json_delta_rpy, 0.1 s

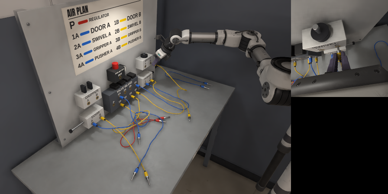R 889 -163 1030, 55 1 -83, 1 -100 0, 12. Base. Camera 288 804 1576, 47 -67 -57, -82 -57 0

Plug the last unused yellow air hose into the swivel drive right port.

{"arm": {"position": {"x": 4.7, "y": -0.2, "z": 0.0}, "grip": 0.00}}
